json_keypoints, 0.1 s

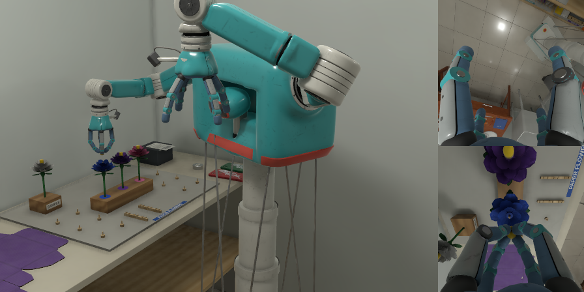R 299 -502 1033, 1 -1 -100, 34 94 0, 8, tips 0 -10 123, 11 0 122, 0 12 123, -11 0 122. L 424 313 1339, 0 0 -100, 0 -100 0, 126, tips 0 73 123, 73 0 123, 0 -73 123, -73 0 123. Base. Camera 1009 1225 1590, -55 -78 -29, -82 57 0
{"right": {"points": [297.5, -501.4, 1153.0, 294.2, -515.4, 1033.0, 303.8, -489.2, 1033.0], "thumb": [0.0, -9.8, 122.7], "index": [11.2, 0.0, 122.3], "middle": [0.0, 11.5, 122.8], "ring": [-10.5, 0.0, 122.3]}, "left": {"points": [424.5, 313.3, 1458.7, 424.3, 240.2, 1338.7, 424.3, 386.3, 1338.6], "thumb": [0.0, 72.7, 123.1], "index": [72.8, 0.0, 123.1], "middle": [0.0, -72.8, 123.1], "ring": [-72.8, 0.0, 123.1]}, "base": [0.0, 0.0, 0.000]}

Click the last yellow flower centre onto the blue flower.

{"right": {"points": [296.5, -502.9, 1148.8, 294.4, -513.1, 1028.8, 301.3, -494.3, 1028.8], "thumb": [0.0, 5.0, 113.9], "index": [-8.6, 0.0, 110.3], "middle": [0.0, -11.4, 107.8], "ring": [9.2, 0.0, 109.5]}, "left": {"points": [424.6, 313.2, 1458.7, 424.3, 240.0, 1338.8, 424.2, 386.1, 1338.7]}, "base": [0.1, 0.0, 0.000]}
